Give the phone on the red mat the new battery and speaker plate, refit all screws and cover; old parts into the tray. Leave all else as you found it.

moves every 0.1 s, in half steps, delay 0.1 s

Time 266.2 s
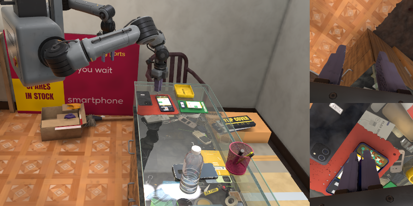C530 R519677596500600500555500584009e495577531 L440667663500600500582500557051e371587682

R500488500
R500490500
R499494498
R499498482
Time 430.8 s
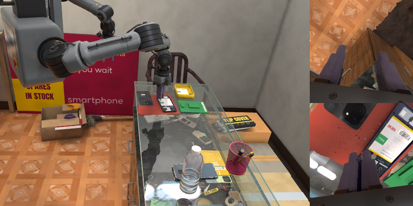C530 R521675570500600500555500584009e500576505 L439667663500600499582500557050e371572677

hold
hold
hold
R517502493
R530504488
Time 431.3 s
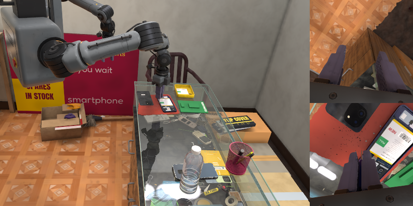C530 R520674571500600500555500584009e500575505 L440667663500600499582500557050e371572677

R528510489
R521514493
R510512497
R502508499
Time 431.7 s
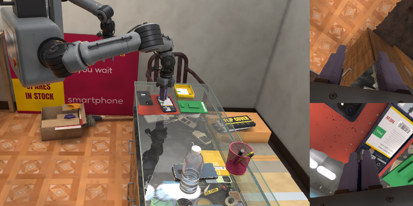C530 R526676569500600500555500584009e500577505 L440667663500600499582500557050e371572677

R500506500
R500506500
hold
hold
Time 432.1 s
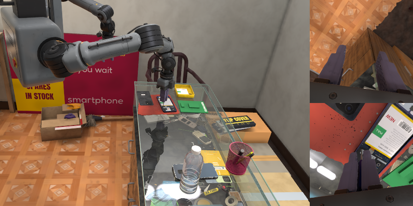C530 R526678568500600500555500584009e501577505 L440667663500600499582500557050e371572677

hold
hold
R500504500500522500500
R500504500500548500500
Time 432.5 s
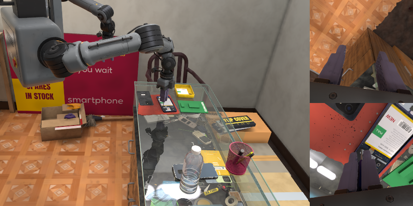C530 R526678568500600500555500584009e501577505 L440667663500600499582500557050e371572677

R500504500500570500500
R502504499500586500500
R502504499500600500500
R502504499500612500500
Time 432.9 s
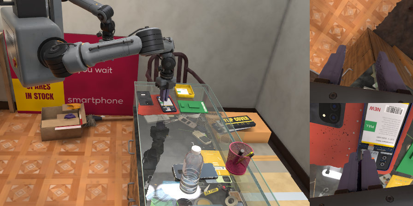C530 R527678569500600500588500547009e502581504 L440667663500600499582500557050e371572677

R502504499500618500500e506520494
R502504499500618500500
R502504499500618500500e502512496
R501504497500618500500e501504497
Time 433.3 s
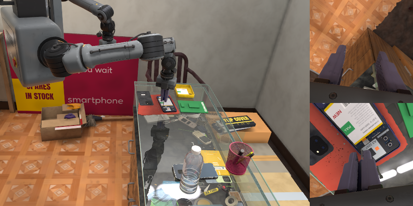C530 R527678569500600500593500463009e503585503 L440667663500600499582500557050e371572677

R501504497500618500500
R501504497500618500500e501502497
R501504497500620500500e499496498
R499504498500618500500e499496498
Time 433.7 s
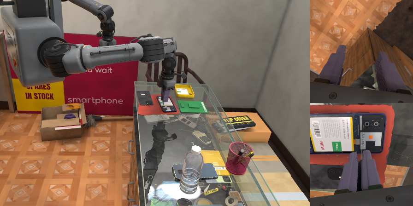C530 R527678568500600500539500408009e503586502 L440667663500600499582500557050e371572677

R498504497500618500500
R498504497500618500500e500500500
R499504498500620500500
R497504499500618500500e499498503
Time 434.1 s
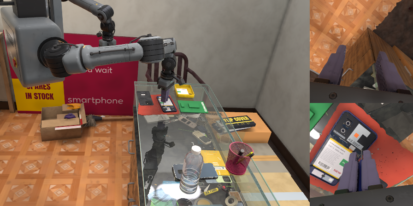C530 R527678568500600501443500418009e503586502 L440667663500600499582500557050e371572677

R497504499500618500500
R497504499500618500500e500500500
R497504499501618502500e500498500
R497504499501620502500e500498500
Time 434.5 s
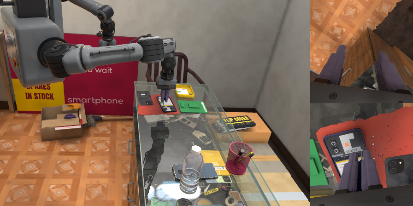C530 R527678568500600500400500493009e503586502 L440667663500600499582500557050e371572677

R497504502500620500500e500500500
R497504502500616500500
R498504501500606500500
R499504503500590500500e502512496
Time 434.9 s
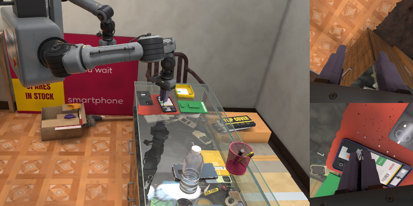C530 R526678568500600500433500574009e503587501 L440667663500600499582500557050e371572677

R498504501500554500500
R500504500500520500500
R500504500
hold
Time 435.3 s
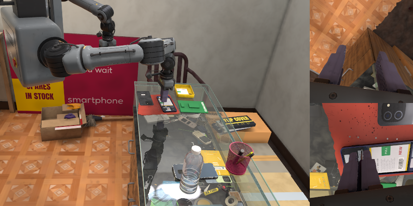C530 R526678568500600500469500595009e504588502 L440667663500600499582500557050e371572677

hold
hold
hold
hold
R500498500
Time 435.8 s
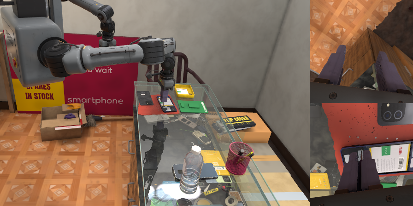C530 R526678568500600500470500595009e504588502 L440667663500600499582500557050e371572677

R500492500502492499500e496482498
R500492500502450499500e493468504
R502496499500406500500e492468507
R502498499498388501500
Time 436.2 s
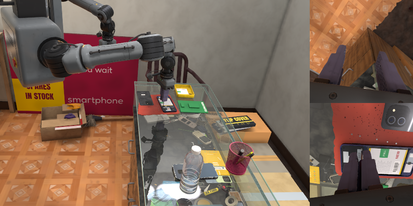C530 R526677568500600500446500584009e503585502 L440667663500600499582500557050e371572677

R502498499500384500500
R502500499500384500500
R502500499500384500500
R503500501500384500500
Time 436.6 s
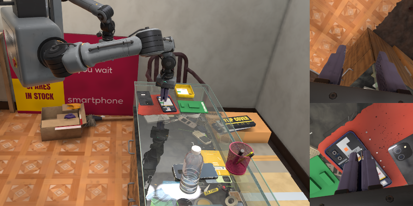C530 R527676568500600500401500511009e502580503 L440667663500600499582500557050e371572677

R503500501500382500500e498492504
R503500501500382500500e501502502
R503500501499384498500
R501500502499384498500e499500503
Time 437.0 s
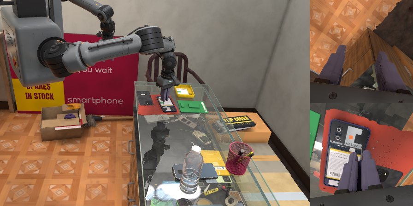C530 R527676568500600500422500437009e501579504 L440667663500600499582500557050e371572677

R501500502500384500500e502506499
R501500502500384500500
R499500503500382500500e501502497
R498500501500382500500
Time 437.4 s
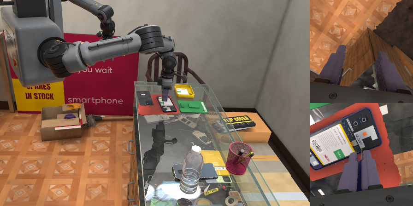C530 R527676568500600500512500401009e501578505 L440667663500600499582500557050e371572677

R498500501500384500500e500502500
R499498503500384500500
R498500501500384500500e502504499
R498500501500382500500
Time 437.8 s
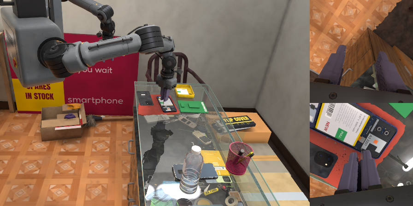C530 R527676569500600500585500447009e501578505 L440667663500600499582500557050e371572677

R499502498500382500500e502504499
R498500501500382500500e502506499
R497502499500384500500e501502497
R497502499500384500500e500500500
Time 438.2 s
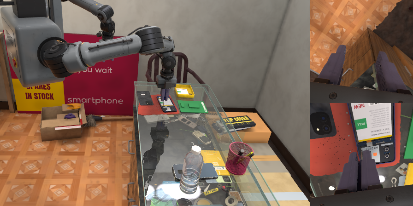C530 R527677569500600500594500534009e501579504 L440667663500600499582500557050e371572677

R499502498500390500500e500500500
R499504498500432500500
R500504500
R500506500
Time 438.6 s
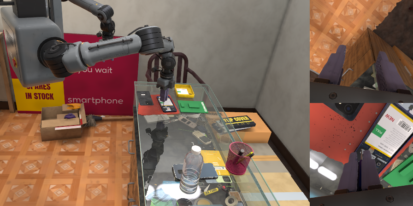C530 R526677569500600500556500583009e501579504 L440667663500600499582500557050e371572677

R500506500500504500500
R500504500500522500500
R500504500500544500500
R500504500500568500500
